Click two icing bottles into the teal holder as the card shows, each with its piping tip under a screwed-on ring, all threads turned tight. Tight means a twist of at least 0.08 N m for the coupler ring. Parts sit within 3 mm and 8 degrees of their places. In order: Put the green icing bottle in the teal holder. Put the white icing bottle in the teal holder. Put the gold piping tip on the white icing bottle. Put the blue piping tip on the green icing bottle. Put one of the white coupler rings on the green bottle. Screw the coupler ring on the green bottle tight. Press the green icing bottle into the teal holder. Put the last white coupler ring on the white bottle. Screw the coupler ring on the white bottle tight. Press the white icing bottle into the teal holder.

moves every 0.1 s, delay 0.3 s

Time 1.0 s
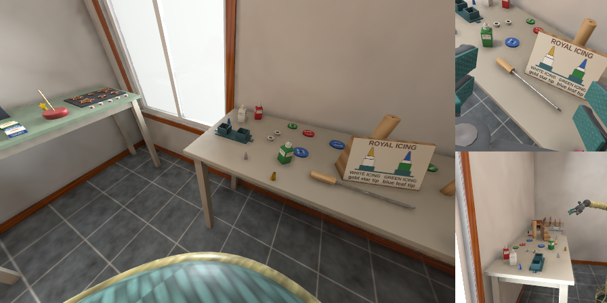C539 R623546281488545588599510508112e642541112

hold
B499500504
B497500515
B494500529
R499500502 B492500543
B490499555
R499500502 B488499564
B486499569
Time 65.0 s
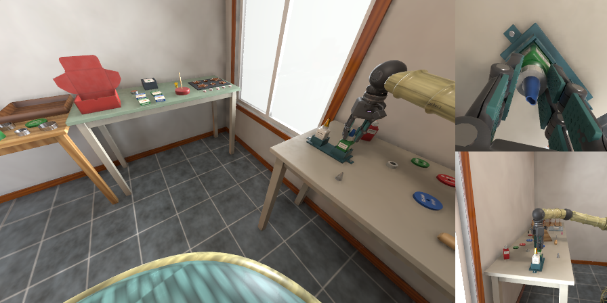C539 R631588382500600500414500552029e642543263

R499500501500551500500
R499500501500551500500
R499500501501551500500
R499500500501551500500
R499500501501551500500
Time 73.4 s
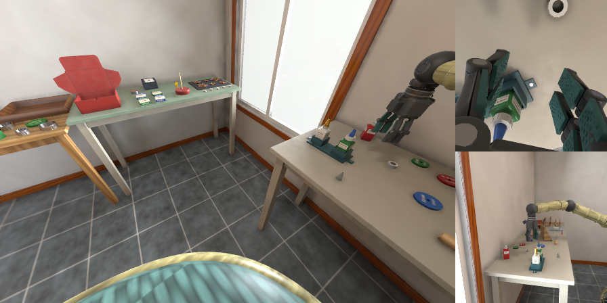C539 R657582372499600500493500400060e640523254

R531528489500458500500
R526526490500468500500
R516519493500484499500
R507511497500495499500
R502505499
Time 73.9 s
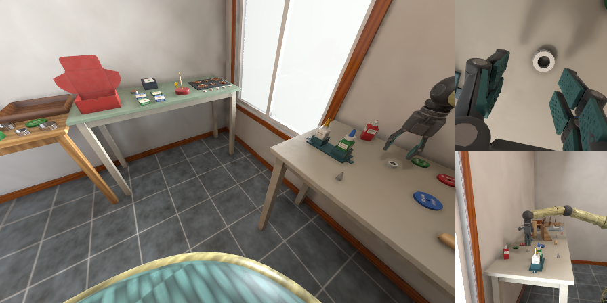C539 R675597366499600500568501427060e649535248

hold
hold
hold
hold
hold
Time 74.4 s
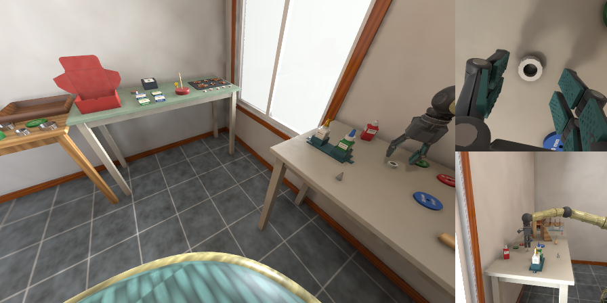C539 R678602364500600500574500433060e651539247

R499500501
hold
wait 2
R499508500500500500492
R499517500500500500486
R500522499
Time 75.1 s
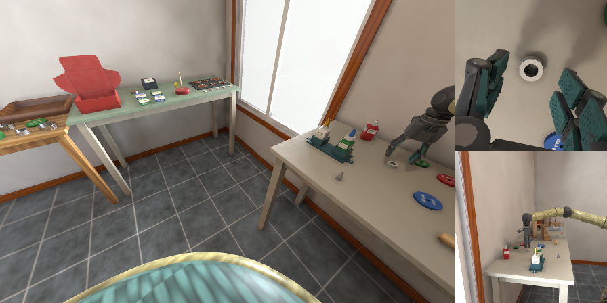C539 R678601365500600500574500433060e651539247

R500520499
R499515500
R499510500
R500506500
hold
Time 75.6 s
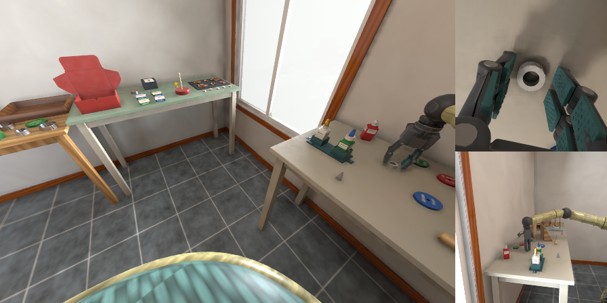C539 R678610364500600500574500433046e652542247

hold
R499499500500500500478
hold
hold
hold
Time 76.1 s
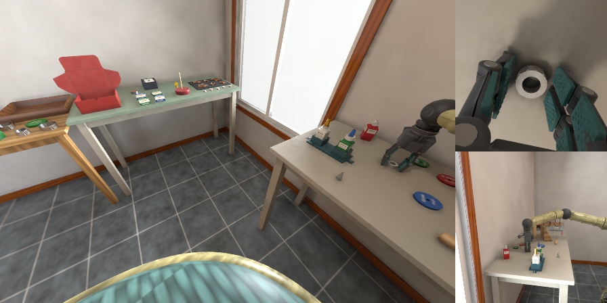C539 R678613364500600500574500433046e653544247

hold
R500500500500500500493
R500500500500500500504
hold
hold
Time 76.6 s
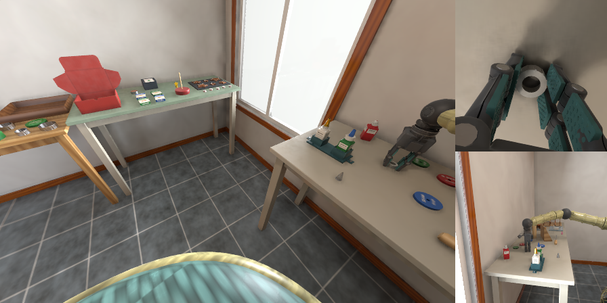C539 R677613364500600500574500433029e653544247

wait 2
R499490501
R498478502500498500500
R494464504500489500500
R489456506499477500500
R484456510499463500500
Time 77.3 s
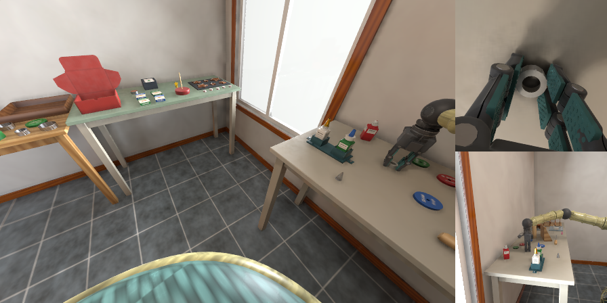C539 R677611364500600500574500433029e652543247

R480461513500454500500
R478467516500450500500
R475471517500449500500
R472476519499449500500
R472479519499449500500
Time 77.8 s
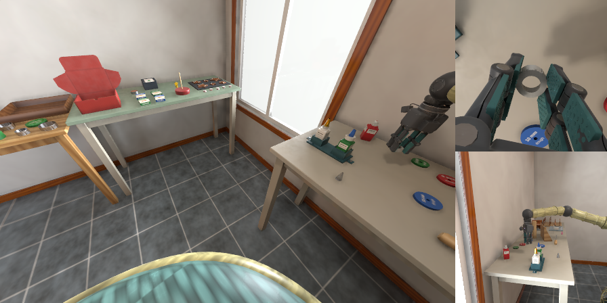C539 R671591369500600500598500478029e648536250

R471482519500449500500
R471485520500450500500
R470487520500449500500
R469488521500449500500
R470489521500449500500
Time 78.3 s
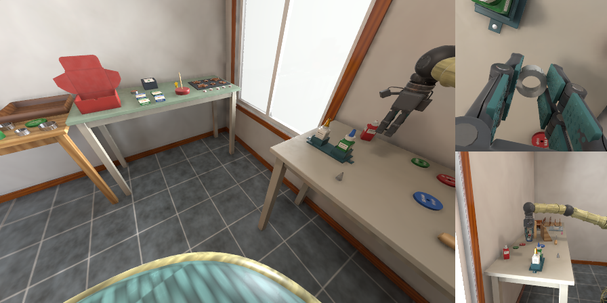C539 R657577379500600500574500567029e641533260

R469490521500449500500
R468491522500450500500
R467491522500450499500
R466493523500449499500
R465496524500449500500
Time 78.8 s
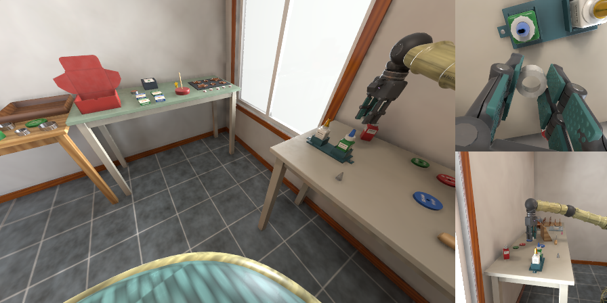C539 R641571390500600500488500599029e631533271

R465503523500453500500
R469510520500460500500
R480513513500476500500
R491514506500491500500
R498508502
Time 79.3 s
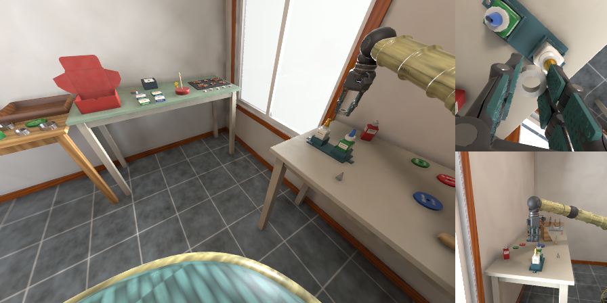C539 R623569402500600500414500551029e618535284

R500502500
hold
hold
R500507500
R500515500
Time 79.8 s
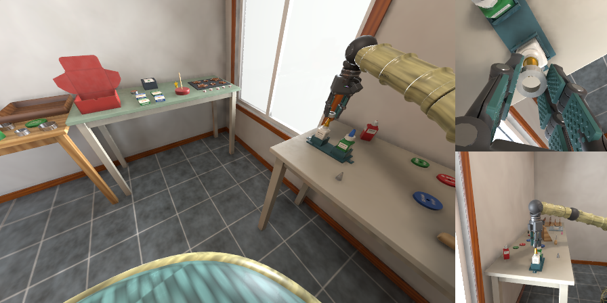C539 R617574406500600500405500531029e615538287

R500521500
R501523499
R501519499
R500512500
R499507500
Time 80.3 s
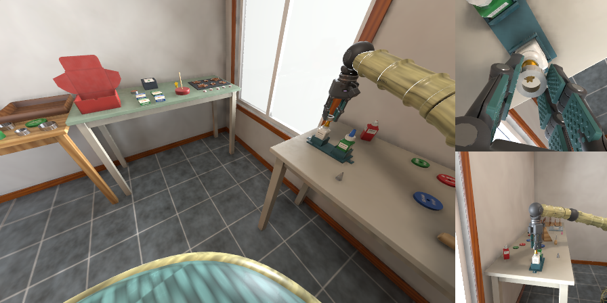C539 R617579406500600500405500531029e617540287

R499505500
R500503500
R501501500
R501500501
R500500501
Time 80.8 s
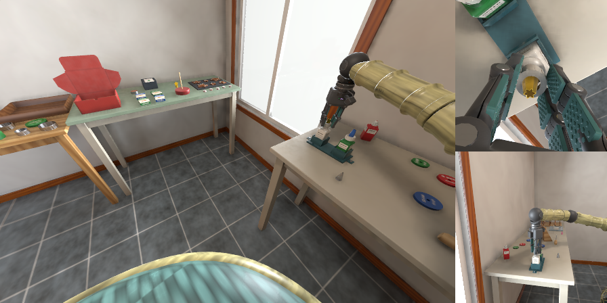C539 R617586406500600500405500531029e619544286

R500500502
hold
R499500501
R498501500
hold
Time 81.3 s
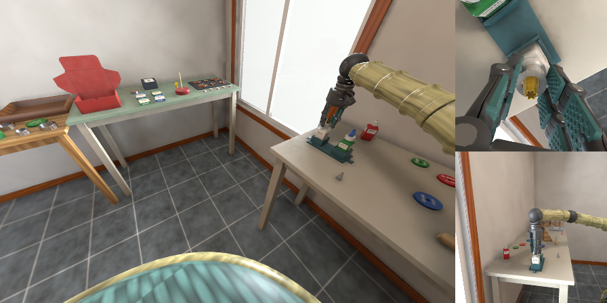C539 R617586406500600500405500531029e619544287

R499500499
R500500499500500500500
hold
R500501500
R500502500
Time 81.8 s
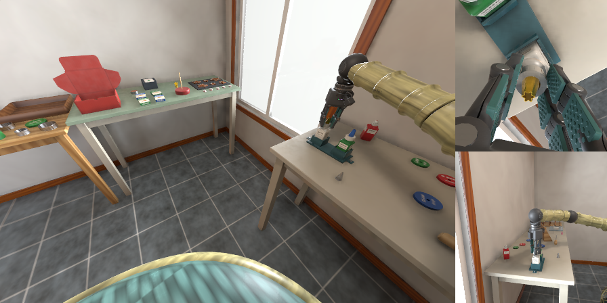C539 R617587406500600500405500531029e619544287

hold
hold
R500502501500521500500e497494501
R500502501500543500500
R500501500500552499500
R500501500500552500500
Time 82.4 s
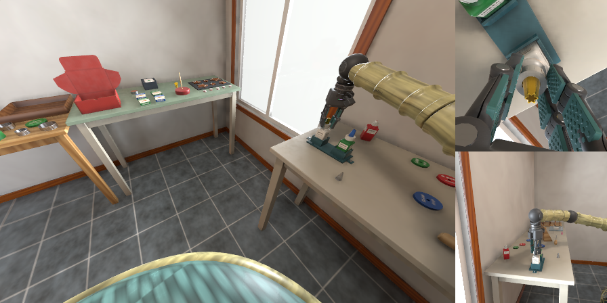C539 R617587406500600500406500534029e619544287

R500501500500553500500
R500501500500553500500
R499501500501552500500
R500501501501552500500
R500501501501552500500
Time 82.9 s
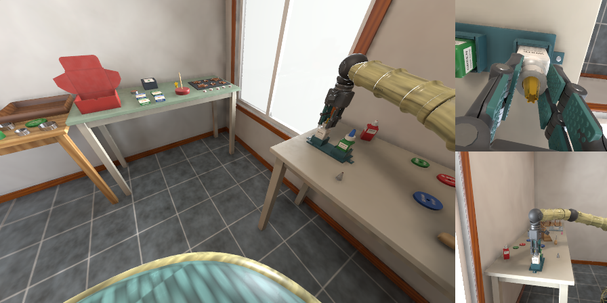C539 R617587406500600499474501597029e618541287

R499501501501552500500
R500501501501552500500
R500500501501552500500
R500500501501552500500
R500500500501552500500
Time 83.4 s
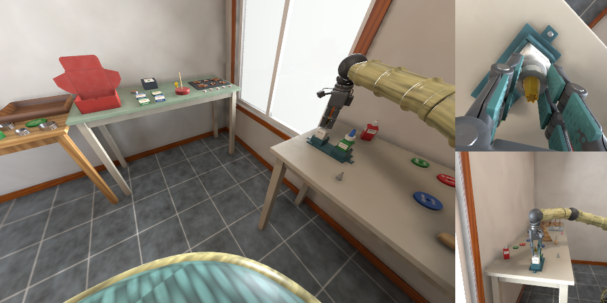C539 R617587406500600499565501576029e617538287

R500500500501552500500
R500500501501552499500e497491497
R500500501501552499500
R500500500501552500500
R500500500501552500500
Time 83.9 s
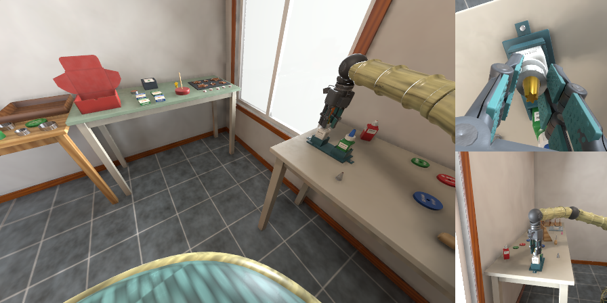C539 R617587406500600499599500489029e616536286

R500499501501552500500
R499499501501552499500
R499499501501552499500
R500499501501552500500
R500499501501552500500e494490499
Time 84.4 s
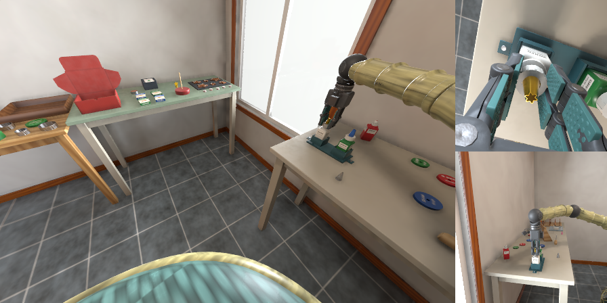C539 R617587406500600499547499412029e614532286

R500499501502552499500
R500499501502552499500
R500499501502552500500
R500498501501552500500
R500498501501553499510
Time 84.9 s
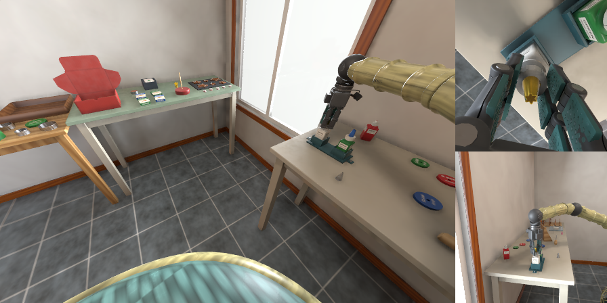C539 R617588406500600498454499411029e611528287

R500498500501538499500
R500499500501517499500
hold
R500500500
hold
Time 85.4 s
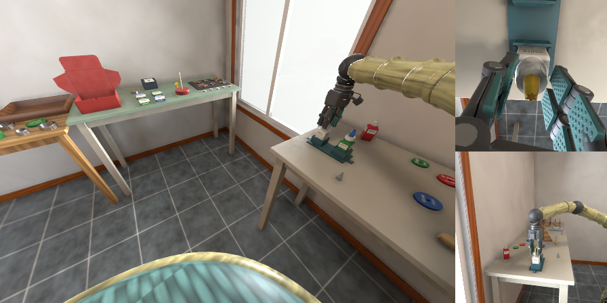C539 R617587406500600499404499473040e608524287

hold
hold
R500500500500477500500
R500500500500455500500
R500500500499446500500
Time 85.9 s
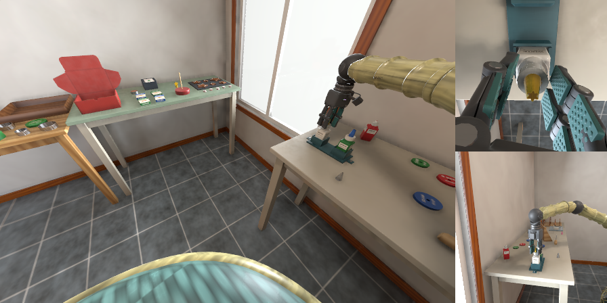C539 R617587406500600500403500475040e608524286

R499501500499446500500
R499501500499446501500
R500500499500447501500
R501500500500449500500
R500500500500449500500
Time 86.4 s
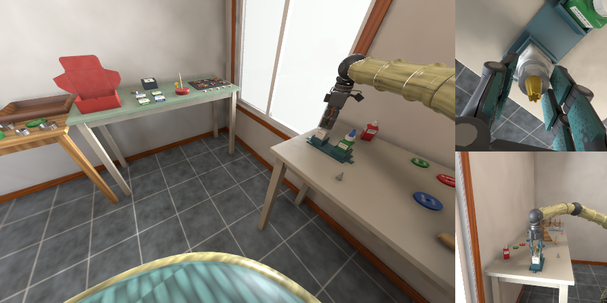C539 R617587406500600499454499411040e611527286

R499500500500448500500
R500500500500448500500
R500500500499448500500
R499500500499448500500
R499500500500448500500
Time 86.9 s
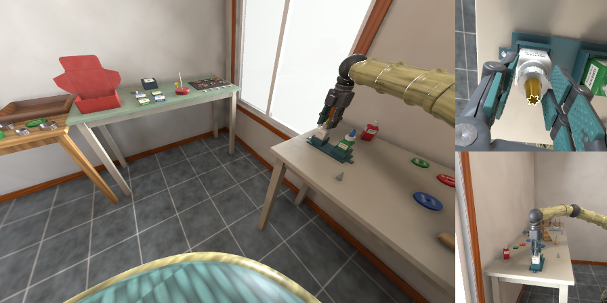C539 R617587406500600500547500411040e614531286

R500500500500448500500
R500501500500449501500e502504500
R499501500499449500500
R500499499500448500500
R500499500500448500500
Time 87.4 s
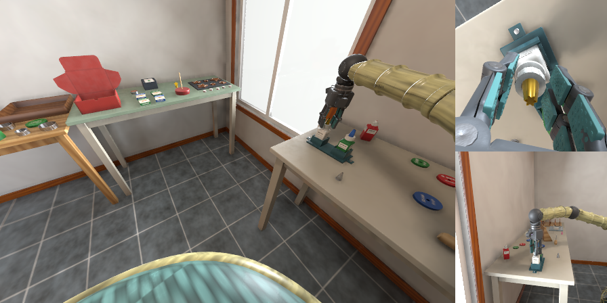C539 R617587406500600500599500489040e616535286

R501500500499448500500
R499501500499448500500
R499501500500448500500
R500500499500448501500
R500500500499449500500
